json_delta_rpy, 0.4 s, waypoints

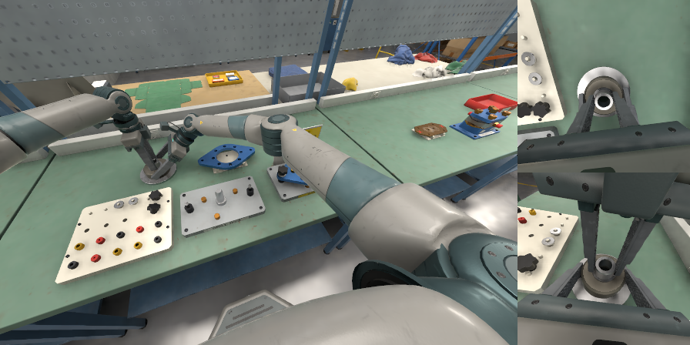R 741 215 10, 0 79 -62, 100 0 1, 97. L 741 216 34, 0 -1 -100, 100 0 0, 42. Base. Camera 132 -24 529, 63 -22 -74, -33 -95 0

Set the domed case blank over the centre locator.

{"right": {"position": {"x": -0.8, "y": -0.1, "z": 9.3}, "rotation": {"roll": -0.1, "pitch": 0.1, "yaw": 0.0}, "grip": 0.68}, "left": {"position": {"x": 0.2, "y": 0.4, "z": 9.0}, "rotation": {"roll": -0.1, "pitch": 0.1, "yaw": 0.0}, "grip": 0.24}}
